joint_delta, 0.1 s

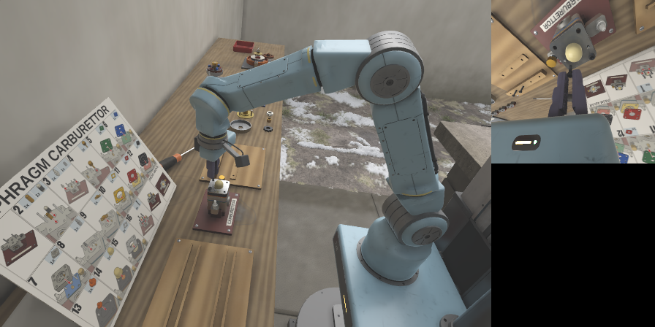R joints -10 25 -16 94 -12 72 -8, 569 -9 123, 1 0 -100, 34 94 1, 8. Torso joints 432. Camera 450 539 579, 5 -80 -60, -99 -13 8

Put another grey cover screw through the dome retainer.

R500503501506505489503497
